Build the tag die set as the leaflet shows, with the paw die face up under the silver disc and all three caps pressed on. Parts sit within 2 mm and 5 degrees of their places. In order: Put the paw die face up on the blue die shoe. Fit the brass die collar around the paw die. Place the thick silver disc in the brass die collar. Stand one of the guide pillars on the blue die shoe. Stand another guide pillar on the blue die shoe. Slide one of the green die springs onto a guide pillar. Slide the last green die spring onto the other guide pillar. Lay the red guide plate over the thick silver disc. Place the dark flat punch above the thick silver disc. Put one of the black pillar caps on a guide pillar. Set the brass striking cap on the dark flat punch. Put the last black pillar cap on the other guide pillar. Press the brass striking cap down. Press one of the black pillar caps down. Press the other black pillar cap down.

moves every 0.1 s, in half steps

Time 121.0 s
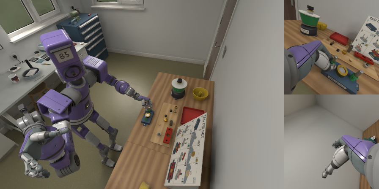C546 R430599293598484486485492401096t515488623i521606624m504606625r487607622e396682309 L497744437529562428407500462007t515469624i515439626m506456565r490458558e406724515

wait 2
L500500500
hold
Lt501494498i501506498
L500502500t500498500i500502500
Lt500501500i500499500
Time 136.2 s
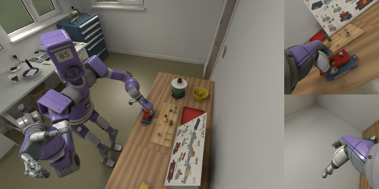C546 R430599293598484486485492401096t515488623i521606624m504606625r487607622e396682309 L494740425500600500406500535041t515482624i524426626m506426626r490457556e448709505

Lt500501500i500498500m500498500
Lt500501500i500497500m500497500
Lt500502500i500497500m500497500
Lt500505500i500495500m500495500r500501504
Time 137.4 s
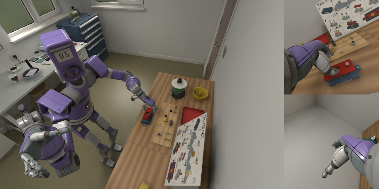C546 R430599293598484486485492401096t515488623i521606624m504606625r487607622e396682309 L499730423500599486403504524052t515487624i524419626m506419626r490460566e450708504

L549486486472480502500e501502494
L553496486472480502500
L553502486471480500500
L555510485471480500500
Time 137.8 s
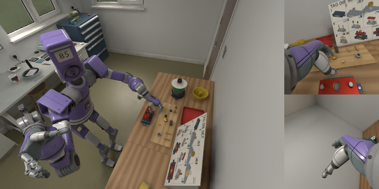C546 R430599293598484486485492401096t515488623i521606624m504606625r487607622e396682309 L511730420503594465401506508052t515487624i524419626m506419626r490460566e449709502

L556512484471480500500
L555514485471480500500
L554514483471480500500
L555514482471478500500
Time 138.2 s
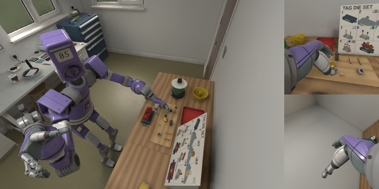C546 R430599293598484486485492401096t515488623i521606624m504606625r487607622e396682309 L523732415508584447400505493052t515487624i524419626m506419626r490460566e448714496

L556516484472478502500
L555516485474480501500
L549512484476482500500
L539510486480486499500
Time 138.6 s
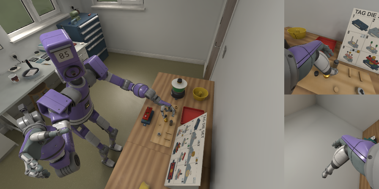C546 R430599293598484486485492401096t515488623i521606624m504606625r487607622e396682309 L534735411516573433402501478052t515487624i524419626m506419626r490460566e448718488

L526508492487490499500
L512502497
L503500498497498499500
hold
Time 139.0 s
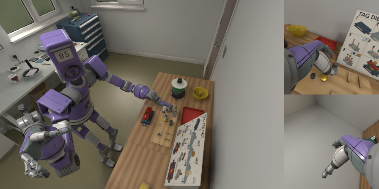C546 R430598293598484486485492401096t515488623i521606624m504606625r487607622e396682309 L537735410518569430403500475052t515487624i524419626m506419626r490460566e448719485

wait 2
Lt500503500i499496500m500505498
Lt500511501i497488501m499519488
Lt500519500i494480500m499531471
Lt500521499i494481498m500530458
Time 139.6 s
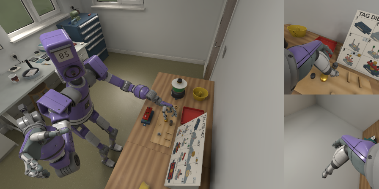C546 R430599293598484486485492401096t515488623i521606624m504606625r487607622e396682309 L537735410518569430403500475059t515498625i521406627m505440612r490460566e447719485

Lt500515498i494488497m501515466
Lm501505480
Lm500501491
Lm500501496
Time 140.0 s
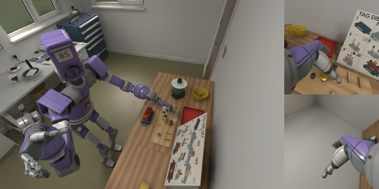C546 R430599293598484486485492401096t515488623i521606624m504606625r487607622e396682309 L537735410518569430403500475071t515512623i515395624m506456576r490460566e447719485

Lt500498501i500503501
L500502500t500492501i500508501
L502504499t500487501i500512501
L501506497t500487501i500510500
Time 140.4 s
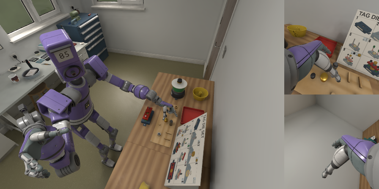C546 R430599293598484486485492401096t515488623i521606624m504606625r487607622e396682309 L537736410518569430403500475060t515506624i515404627m506457574r490460566e447719485

L501506497i500506499
L501506497t500496499i500507499
L501506497t500497498i500511500e503498505
Lt500492499i500511500e503498505
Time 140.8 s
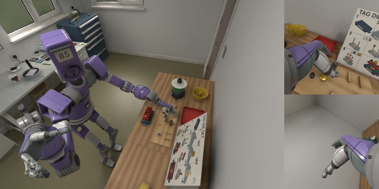C546 R430599293598484486485492401096t515488623i521606624m504606625r487607622e396682309 L537737409518569430403500475044t515496625i515416625m506457574r490460566e448719485

L502504499t500490500i500512500
L502504499t500489500i500505500
L502506499t500489500i500505500
L501506497t500499499i500505499
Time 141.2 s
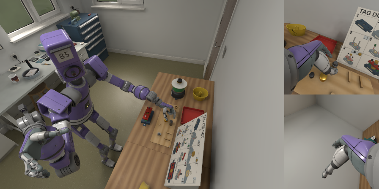C546 R430599293598484486485492401096t515488623i521606624m504606625r487607622e396682309 L538738409518569430403500475027t515483625i515425626m506457574r490460566e448719485

L501506497t501485497i502522495m500500498r500500498
L501506497t500498500i500501500m501500500r500500501
L501506497i500498501m500500501r500500501
L501510494t500503501i499490502
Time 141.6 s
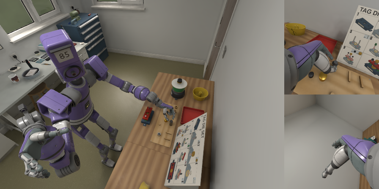C546 R430599293598484486485492401096t515488623i521606624m504606625r487607622e396682309 L538739409518569430403500475018t515477624i516432625m506457574r490460566e448720484

L502514492t500501501
L503516486
L503516483
L503510491
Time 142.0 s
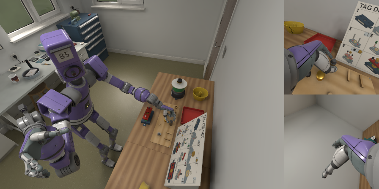C546 R430599293598484486485492401096t515488623i521606624m504606625r487607622e396682309 L538743406518569430403500475021t515478625i515429625m506457574r490460566e448720481

hold
L500500500
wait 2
Lt500493500i500504500
hold
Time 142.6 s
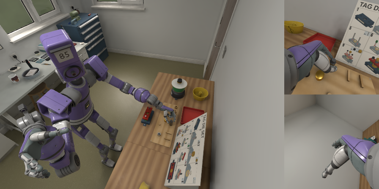C546 R430599293598484486485492401096t515488623i521606624m504606625r487607622e396682309 L538743406518569430403500475016t515475625i516430625m506457574r490460566e448720481

Lt500493500i500505500
Lt500494500i500505500
Lt500495499i500505500
Lt500500499i500505500
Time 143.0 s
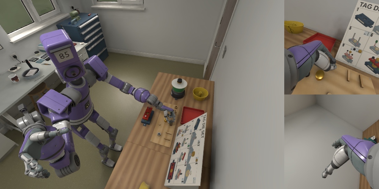C546 R430599293598484486485492401096t515488623i521606624m504606625r487607622e396682309 L538743406518569430403500475010t515470625i516434626m506457574r490460566e448720481

Lt500495499i500504499m500500499r500500499
Lt501490497i501507497m500500497r500500497
Lt501487497i501508497
Lm500500497r500500497
